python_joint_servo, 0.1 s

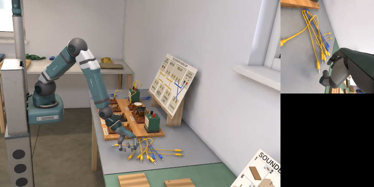R joints 48 36 121 -24 -39, 424 -415 41, -10 -46 -88, 95 -30 5, 12, tips 17 28 106, 17 66 107, 6 44 74. Torso joints 649. Base. Camera 0 -1443 755, 39 86 -33, 92 -39 7
arm.servo_j([0.834, 0.623, 2.110, -0.422, -0.679])
arm.gripper.move(0.012)
arm.move_thumb(0.017, 0.028, 0.106)
arm.move_index(0.017, 0.066, 0.107)
arm.move_middle(0.006, 0.044, 0.074)
torso.move(0.649)
base.move(0.000, 0.000, 0.000)

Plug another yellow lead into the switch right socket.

arm.servo_j([0.837, 0.651, 2.056, -0.330, -0.509])
arm.move_thumb(0.017, 0.027, 0.107)
arm.move_index(0.017, 0.066, 0.108)
arm.move_middle(0.006, 0.043, 0.074)
